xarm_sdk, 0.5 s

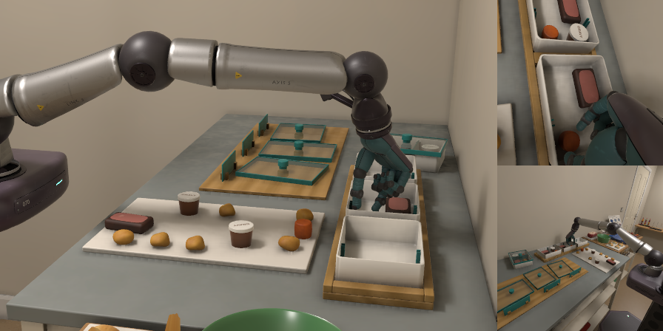R 758 76 911, -22 -24 -95, 65 69 -32, 20, tips 15 22 124, 15 70 125, 7 44 69, -10 41 62, -22 40 56. Base. Camera 800 -1045 1322, -21 93 -30, 97 22 0
arm.set_servo_cartesian([757.8, 75.8, 911.1, -161.1, 0.0, 136.8])
arm.set_gripper_position(173)
arm.move_thumb(15.3, 22.2, 124.3)
arm.move_index(15.2, 69.9, 125.0)
arm.move_middle(6.6, 43.7, 69.1)
arm.move_ring(-10.3, 41.2, 61.8)
arm.move_little(-21.9, 39.7, 56.1)
base.move(0.0, 0.0, 0.0)

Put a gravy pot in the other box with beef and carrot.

arm.set_servo_cartesian([730.1, 78.3, 954.4, -163.0, 1.6, 144.9])
arm.set_gripper_position(296)
arm.move_thumb(15.3, 13.2, 124.3)
arm.move_index(15.2, 79.9, 125.0)
arm.move_middle(6.6, 43.7, 73.9)
arm.move_ring(-10.3, 40.2, 64.8)
arm.move_little(-21.7, 39.0, 58.9)
base.move(0.0, 0.2, 0.0)
